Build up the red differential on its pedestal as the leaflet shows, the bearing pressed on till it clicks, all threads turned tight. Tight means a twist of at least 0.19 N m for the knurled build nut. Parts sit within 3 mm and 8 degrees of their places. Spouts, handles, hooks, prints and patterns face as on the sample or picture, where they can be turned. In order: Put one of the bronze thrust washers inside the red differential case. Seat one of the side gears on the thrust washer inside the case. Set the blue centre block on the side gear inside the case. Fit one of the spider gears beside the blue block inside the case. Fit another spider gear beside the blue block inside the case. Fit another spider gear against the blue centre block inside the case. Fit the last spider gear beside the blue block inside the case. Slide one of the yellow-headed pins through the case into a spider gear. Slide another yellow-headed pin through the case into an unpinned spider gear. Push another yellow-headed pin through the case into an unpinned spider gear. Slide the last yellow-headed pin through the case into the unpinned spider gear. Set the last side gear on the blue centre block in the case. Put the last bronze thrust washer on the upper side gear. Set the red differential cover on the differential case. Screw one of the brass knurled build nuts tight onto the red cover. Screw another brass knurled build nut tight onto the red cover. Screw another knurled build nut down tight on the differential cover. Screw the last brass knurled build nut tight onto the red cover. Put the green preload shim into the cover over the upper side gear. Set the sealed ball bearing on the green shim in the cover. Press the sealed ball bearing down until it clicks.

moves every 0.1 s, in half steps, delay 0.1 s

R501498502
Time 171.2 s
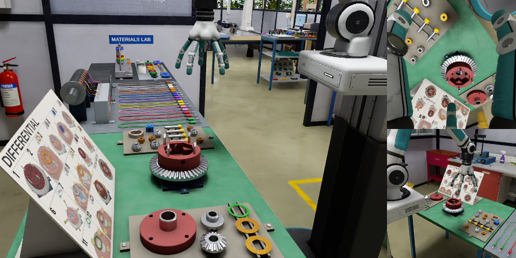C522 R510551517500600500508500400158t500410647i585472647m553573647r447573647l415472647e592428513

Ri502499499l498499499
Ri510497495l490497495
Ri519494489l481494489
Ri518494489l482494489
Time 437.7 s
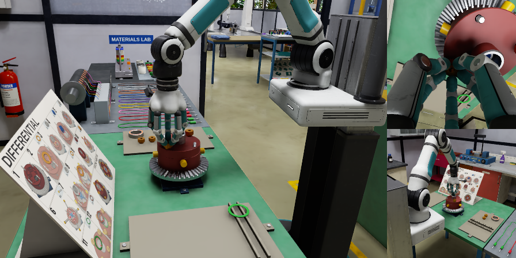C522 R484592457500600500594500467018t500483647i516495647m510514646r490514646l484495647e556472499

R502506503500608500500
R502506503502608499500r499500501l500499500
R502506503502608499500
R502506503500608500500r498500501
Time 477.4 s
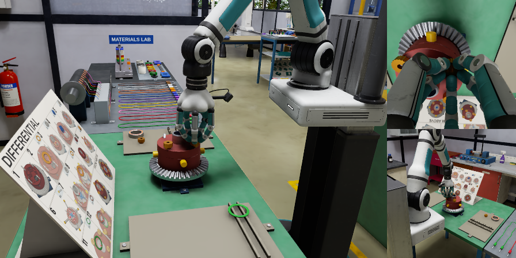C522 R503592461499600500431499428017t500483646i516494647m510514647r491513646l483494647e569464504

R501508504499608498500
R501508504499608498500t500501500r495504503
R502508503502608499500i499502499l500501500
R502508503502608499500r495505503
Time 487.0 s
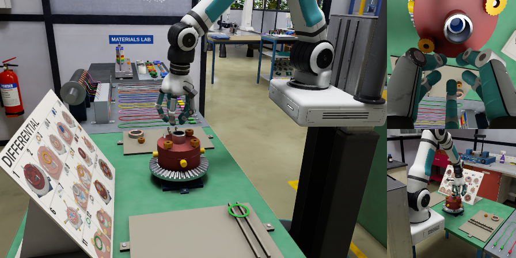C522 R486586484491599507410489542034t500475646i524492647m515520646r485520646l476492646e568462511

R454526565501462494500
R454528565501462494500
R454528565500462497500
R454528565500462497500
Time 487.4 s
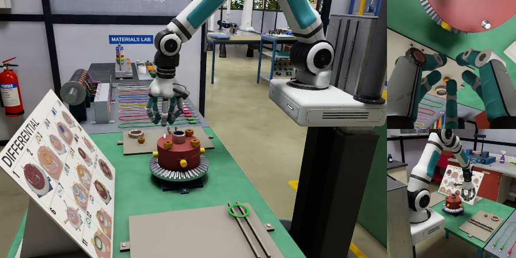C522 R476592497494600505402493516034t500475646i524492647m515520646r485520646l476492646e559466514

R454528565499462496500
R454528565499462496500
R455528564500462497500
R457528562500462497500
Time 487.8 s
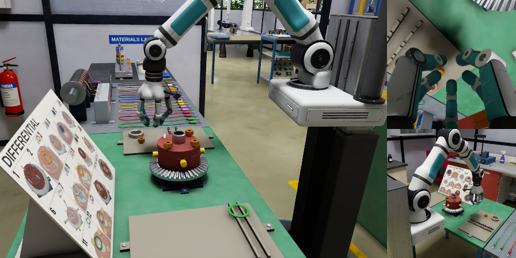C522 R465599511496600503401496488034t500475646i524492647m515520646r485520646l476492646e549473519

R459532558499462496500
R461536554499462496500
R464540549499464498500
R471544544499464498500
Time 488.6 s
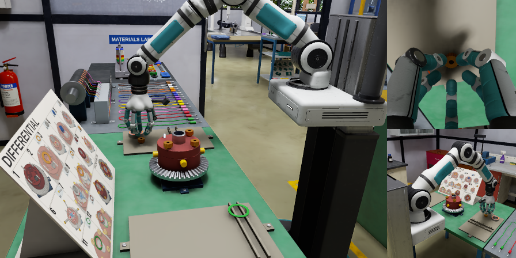C522 R452616528500600500419500441034t500475646i524492647m515520646r485520646l476492646e533489528

hold
hold
hold
R503510500
R503522500
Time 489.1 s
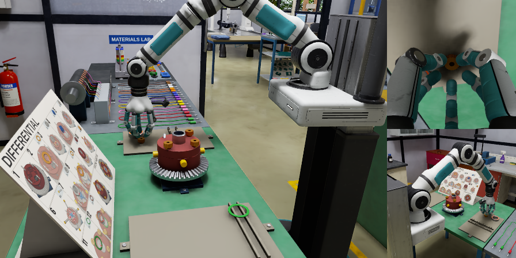C522 R452617528500600500420500440034t500475646i524492647m515520646r485520646l476492646e532491528

R503528500
R501522502
R503512500
Rt500501500i498501500m499499500r501499500l501501500
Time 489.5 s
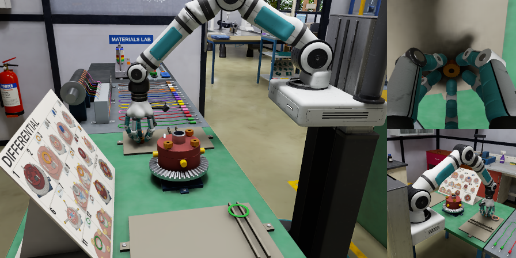C522 R452622528500600500420500440034t500475646i524492647m515520646r485520646l476492646e530494528

R501498502t500505500i495502500m497497500r502496500l504502500
hold
Rt500505500i495502500m497496500r503496500l504501500
Rt500505500i495502500m497496500r503496500l504501500
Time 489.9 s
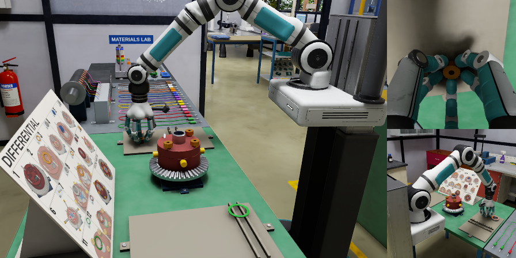C522 R452623528500600500420500440028t500479647i521493647m513518647r487518646l479493646e530494528

Rt500502500m497496500r503496500l504501500
Rt500502498i496501498m498497498r502497498l503501498
Rt500505496i492503495m495493495r505493495l508502495
R503498500t500507496i491503494m495493494r506493494l509503495
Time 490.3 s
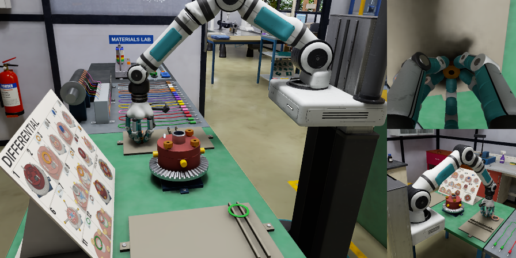C522 R452623528500600500420500440024t500480647i518494648m512516647r488516647l481494647e530494528

R501490502l508503496
R501482502498498501500m495494496r505494496
R501468502498492501500i492503496l508502496
R504454499500480500500t500505498
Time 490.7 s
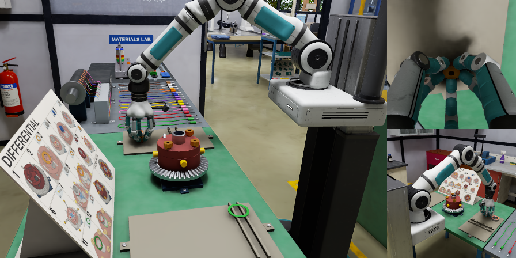C522 R452621528500600500421500439022t500481646i517494646m511516646r488516646l481494646e530493528

R512448483500454500500
R521450464500430500500
R527454450500418500500
R533458440500416500500
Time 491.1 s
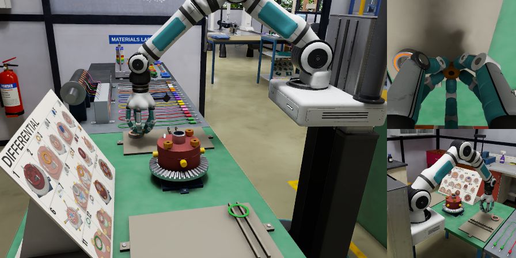C522 R454612525500600500443499418023t500481646i517494646m511516646r488516646l481494646e535486526

R536460438500416500500
R536460438500414500500
R535462436500414500500
R535462436500416500500
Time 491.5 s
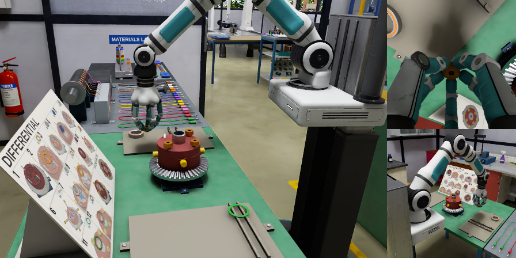C522 R461603512499600500502500400023t500481646i517494646m511516646r488516646l481494646e542479520

R535462436500416500500
R536462438500414500500
R536462438499414498500
R536462438499416498500
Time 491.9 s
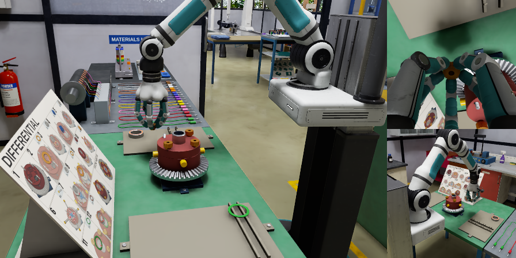C522 R468596498499600500561501420023t500481646i517494646m511516646r488516646l481494646e549473515

R534464439500416500500
R533468440500416500500
R532476446500416500500
R526486455499420498500
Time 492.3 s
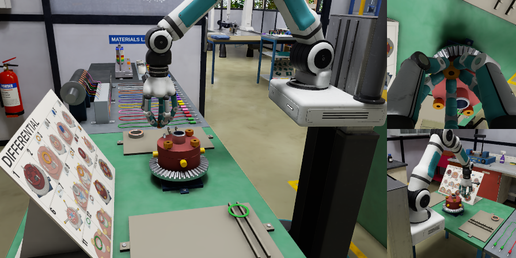C522 R475589484500600500596500471023t500481646i517494646m511516646r488516646l481494646e556469511

R518500471499436498500
R509512486500454500500
R505510496498476501500
R503502500
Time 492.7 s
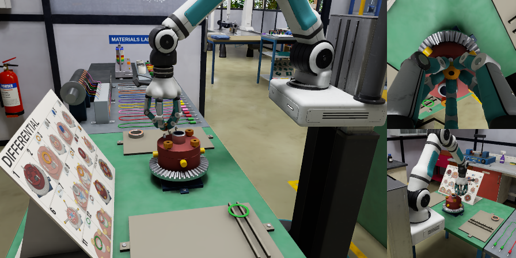C522 R479589477500600500598500518023t500481646i517494646m511516646r488516646l481494646e557468508

hold
hold
R501504502500500500500
R501510502
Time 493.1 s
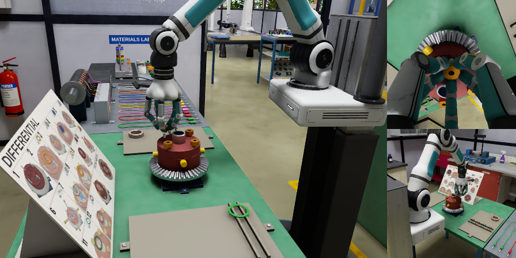C522 R479589476500600500598500522023t500481646i517494646m511516646r488516646l481494646e557468508

R501510502
R504506502
R504504502
R502506503
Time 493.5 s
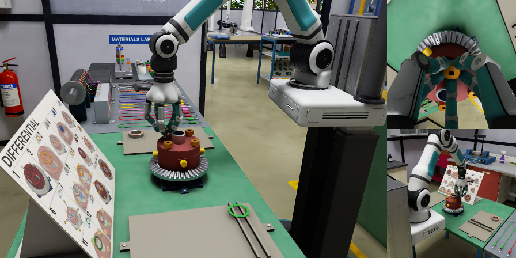C522 R479592476500600500598500522023t500481646i517494646m511516646r488516646l481494646e556469508

R501508502
R501506502500506500500t500506497i492502496m496494497r506494496
R503502500500542500500
R504502502500582500500
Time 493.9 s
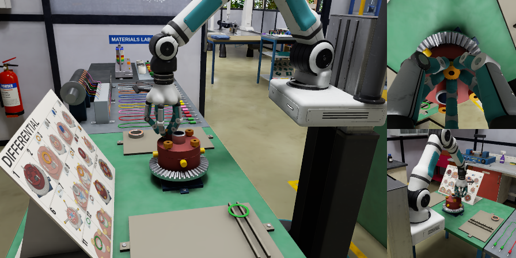C522 R479593477500600500599500517022t500481646i518494646m512516646r489516646l482494646e556470507

R503502500500602500500r503493497
R503502500500608500500
R502502503501608502500
R502498503500606500500
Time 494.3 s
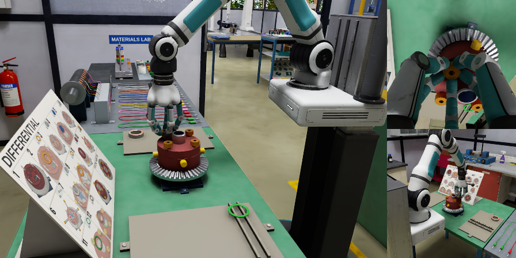C522 R479593476500600500585500447022t500481646i518493646m512515646r489516646l482495646e555470507

R503498500500606500500
R503500500500606500500
R503500500500606500500i492504496m491499497r504492496l509500496
R501502502500608500500m490501498
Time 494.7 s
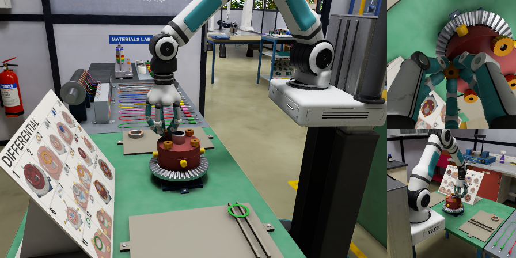C522 R479593477500600499524499403022t500481646i517493646m514512645r489516646l481495646e556470507

R501502502501608502500
R501500502501606502500
R501500502501606502500
R501500502500606500500
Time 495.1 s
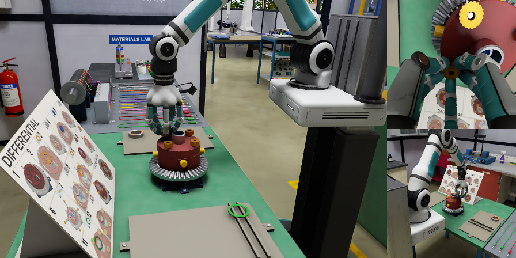C522 R480593476500600500448500414022t500481646i517495646m511515646r487515646l482493646e555470507

R501500502500606500500
R501502502501606502500i495506496m493496496
R501502502501606502500
R501500502501606502500
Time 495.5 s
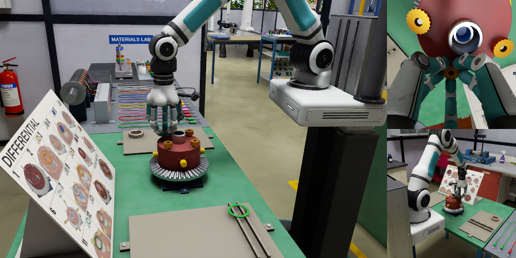C522 R479593476501600499403500474022t500481646i517495646m511515646r487515646l481493646e555470507

R501500504501606502500i493502497m494497498l508502496
R501500504501606502500
R502498503500606500500m494497497r507494495l508503496
R502500503500606500500
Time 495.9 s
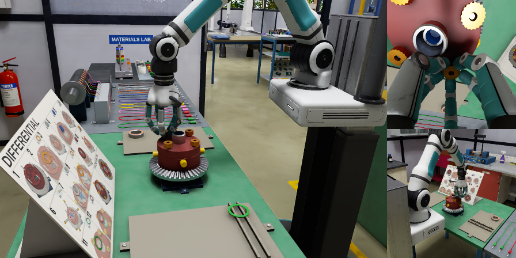C522 R479593476500600500413500549022t500481646i517495646m511516646r487515646l482493646e556470507

R502500503500606500500
R502498503500606500500
R502498503500606500500
R502500503500606500500
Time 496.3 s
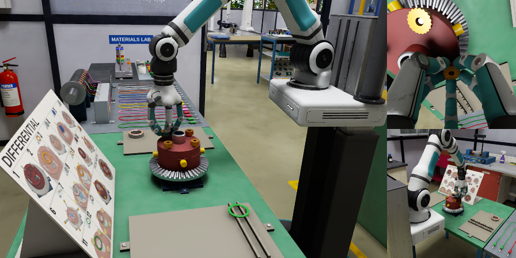C522 R479593476500600500473500596022t500482646i517494646m511516646r488516646l482494646e555470507

R502500503500606500500
R502500503500606500500i493503496l509497496
R502502503501608502500i493504496m491498497l509493496
R502502503501608502500
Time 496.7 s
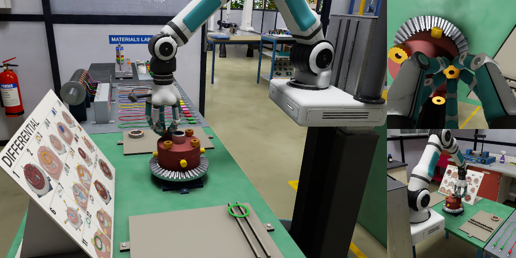C522 R479593476501600499547500588023t500481646i517493647m512515646r489516646l482497646e555470507

R504500502501594502500
R504498502501554502500m493497497l509499496
R504500502501518502500
hold
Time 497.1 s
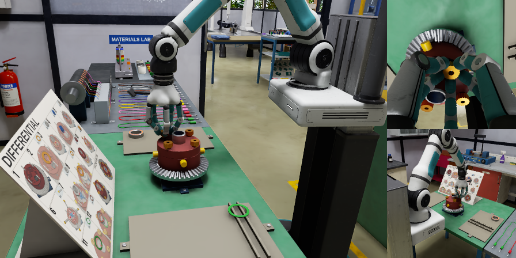C522 R479593477500600500586500552022t500481646i518495646m510516646r487515646l482494646e555470507

R503498500500500500500
Rt500504498i495501498m496498499r505497498l505500498
R503494500t500501500i499500500m499499500r501499500l501500500
R504488502t500499500i501500500m500501500r499500500l499500500
R503486500r500500499
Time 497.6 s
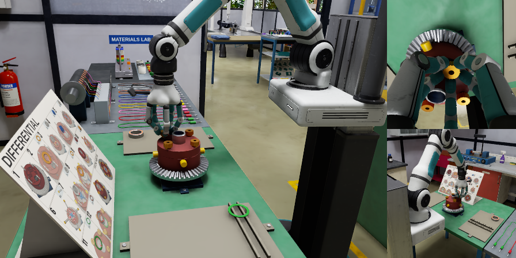C522 R479593477500600500586500551024t500480647i519494647m511516647r487515646l481494646e556470507

R501484502500486500500t500500499i500500499m500501499r500501499l499499499
R501486502500448500500l500499500
R501490502500414500500t500499500i502499500
R501494502500398500500m501501501r500501501l499500501
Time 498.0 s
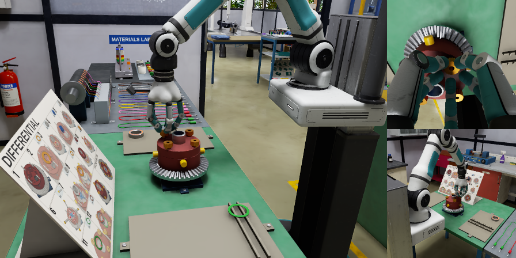C522 R479591476500600500571500571025t500480646i519494646m511517646r487516645l480493646e557469508

R502498503500394500500i500500501m501500501r500502501
R502500503500394500500t500504500i496501500m499497501r502499501l502502501
R501498502500394500500m498496500r503497500l504502500
R501498502499394498500t500501500i499500499m499498500r502498500l502501500
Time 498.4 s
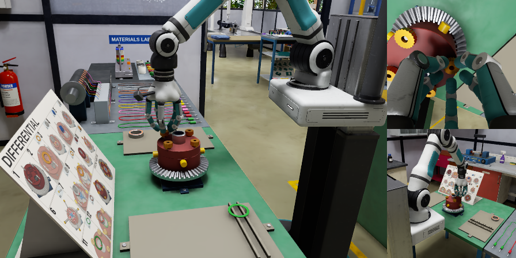C522 R479590476500600500501500600024t500481646i518494647m512517647r487517647l480494647e557469508

R501498502499394498500t500506497i490503495m494491495r506492495l510503495
R502498503500394500500t500501500i499500500m500499500r501499500l501500500
R502498503500394500500t500504498i493502497m496494497r504495497l507502497
R501498502500394500500t500508496i489503494m493490494r507491494l511504494
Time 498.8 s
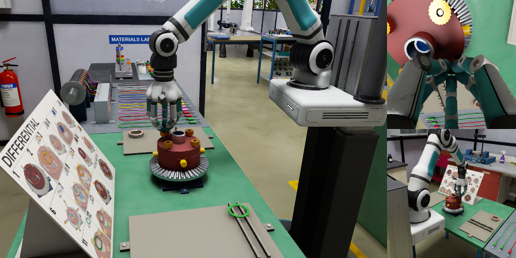C522 R479590476500600500431500572014t500485645i513496645m508511645r491512645l486496645e557469508

R501500502500396500500t500498502i503499502m502502502r499502502l498499502
R501498502500394500500t500496503l494498503
R502498503499394498500
R502498503499394498500
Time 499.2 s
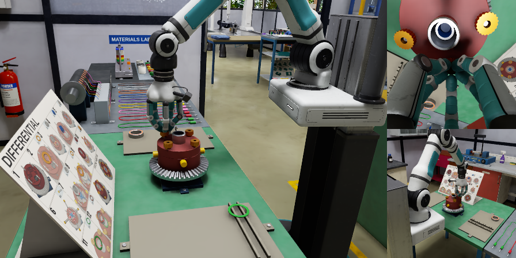C522 R479590476500600500400500503015t500484646i514495646m509512646r491513646l486495646e557469508

R502498503500394500500
R501498502498394501500m500501500
R501498502498394501500
R501498502500396500500
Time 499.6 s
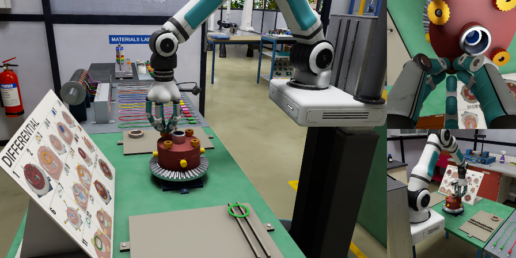C522 R479591476500600500427500432018t500483647i516495647m510513647r490514647l484494646e557469508

R501498502500396500500
R503500500500394500500
R502498503500394500500
R502498503500394500500
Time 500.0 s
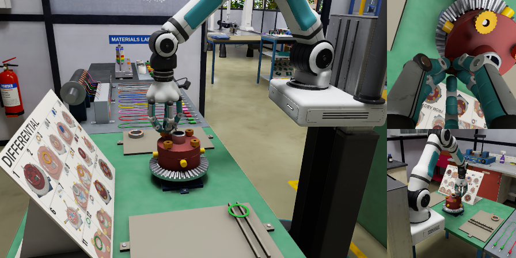C522 R479591476500600500495500400018t500483647i516495647m510514647r490514647l483494646e557469508

R501498502500394500500
R501498502500394500500
R501498502498394501500
R502498503498394501500
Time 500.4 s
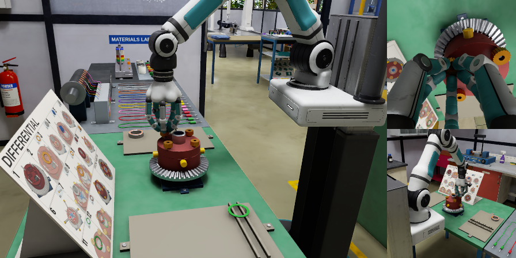C522 R479591476500600500566500425018t500483647i516495647m510514647r490514647l483494646e556469508

R502498503500394500500
R502498503500394500500
R503498500500394500500
R501502502500414500500
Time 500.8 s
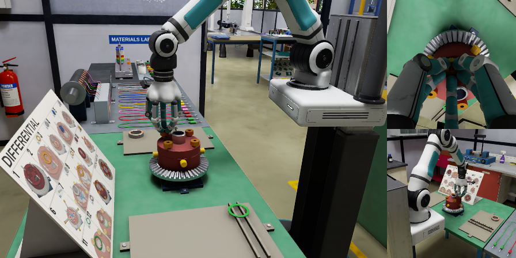C522 R479591477500600500600500493018t500483647i516495647m510514647r490514647l483494646e557469508

R501508502500456500500
R502510503498506501500
R504508502498558501500
R504508502500594500500
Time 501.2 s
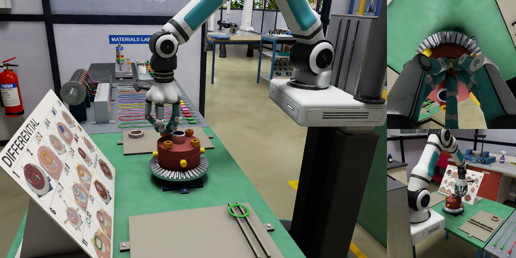C522 R479591477500600500599500513018t500483647i515495646m510514647r490514647l483495646e556469508

R501508502500608500500i501500501
R501508502500608500500i502500501r499500500
R504508502499608498500t500499500
R504508502499608498500
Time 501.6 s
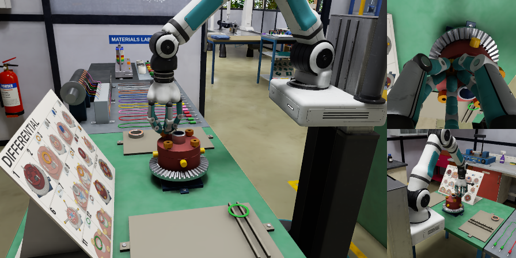C522 R479592476500600500581500442018t500483647i516495646m510514647r491514646l483495646e556469507

R501508502500610500500
R501506502500610500500m501500500
R502506503500608500500
R502508503500608500500i502500502
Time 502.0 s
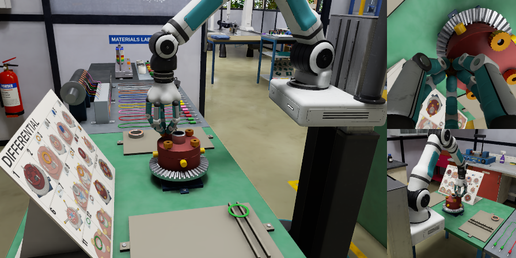C522 R479592476500600500517500401018t500483647i516494646m510513646r490514646l483494646e556470507

R502506503500608500500m500501500r499500501
R502506503500608500500i503500502l501501500
R501508502500608500500
R501508502500610500500
